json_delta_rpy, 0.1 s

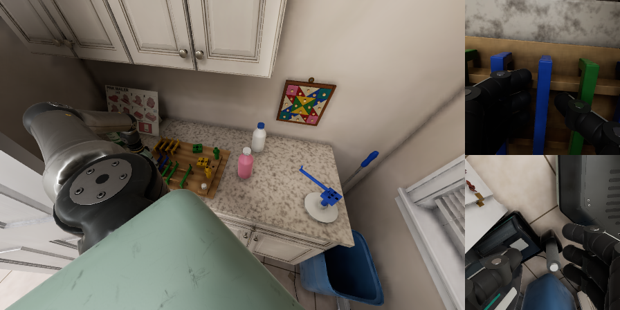R 60 -326 559, -1 0 -100, 0 100 0, 40, tips 0 -30 145, 23 28 146, 0 28 146, -23 28 146. L 148 748 963, -5 -9 -99, -50 87 -6, 22, tips 0 21 145, 23 -19 147, 0 -19 147, -23 -19 147. Base. Head 45 48. Camera 107 58 1665, 48 47 -74, 70 -71 0

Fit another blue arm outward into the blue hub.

{"left": {"position": {"x": 0.2, "y": 0.4, "z": 0.0}, "rotation": {"roll": 0.1, "pitch": 0.2, "yaw": 0.3}, "grip": 0.10, "thumb": {"thumb_x": 0.0, "thumb_y": -1.5, "thumb_z": 0.0}, "index": {"index_x": 0.0, "index_y": 1.6, "index_z": 0.0}, "middle": {"middle_x": 0.0, "middle_y": 1.5, "middle_z": 0.0}, "ring": {"ring_x": 0.0, "ring_y": 1.5, "ring_z": 0.0}}}
